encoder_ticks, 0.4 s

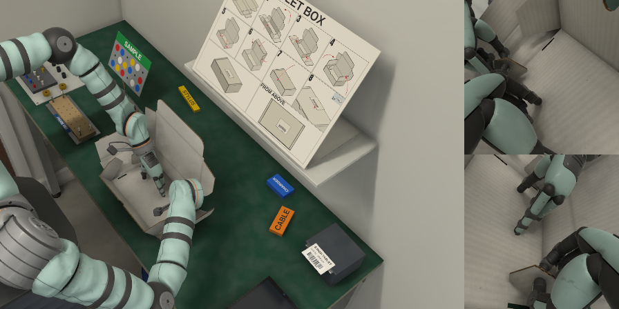R joints 33 31 -40 92 70 -68 -4, 470 -90 36, 7 -3 -100, 46 89 0, 0, tips 12 31 90, 16 42 91, 6 38 52. L joints 89 26 -128 77 8 15 70, 452 25 13, 0 -1 -100, -9 100 -1, 52, tips 14 5 103, 13 -82 106, 5 -36 62. Torso joints 298. Base. Camera 11 -763 1216, 45 47 -76, 77 -63 6
2421,2400,1597,3096,2841,1278,2002,0,12,31,90,16,42,91,6,38,52,3059,2345,596,2927,2145,2224,2843,52,14,5,103,13,-82,106,5,-36,62,298,0,0,2048

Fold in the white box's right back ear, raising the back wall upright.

2420,2393,1594,3075,2845,1290,1983,0,18,50,78,20,27,76,5,38,53,3049,2335,590,2910,2143,2228,2844,37,16,3,104,13,-71,107,5,-36,62,297,0,0,2048
